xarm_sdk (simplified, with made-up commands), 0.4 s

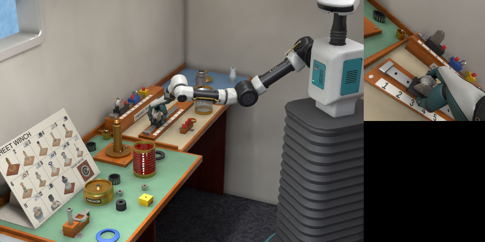R 634 -450 40, 0 0 -100, 72 -69 0, 32, tips 15 22 125, 24 69 126, 7 69 125, -10 43 56, -22 42 51. Base. Camera 1401 1754 1113, -34 -84 -42, -93 37 0
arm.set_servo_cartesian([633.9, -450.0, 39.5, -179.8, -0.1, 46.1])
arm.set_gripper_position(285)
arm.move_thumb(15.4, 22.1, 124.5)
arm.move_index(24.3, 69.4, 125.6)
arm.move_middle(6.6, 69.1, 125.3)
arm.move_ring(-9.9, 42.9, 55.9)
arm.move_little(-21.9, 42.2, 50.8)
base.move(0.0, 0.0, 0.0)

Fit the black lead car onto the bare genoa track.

arm.set_servo_cartesian([665.8, -419.8, 39.3, -180.0, -0.2, 46.2])
arm.set_gripper_position(151)
arm.move_thumb(18.1, 50.3, 116.4)
arm.move_index(21.9, 53.9, 121.1)
arm.move_middle(5.9, 56.2, 120.5)
arm.move_ring(-10.1, 43.2, 55.8)
arm.move_little(-21.4, 41.7, 51.1)
base.move(0.1, 0.0, 0.0)
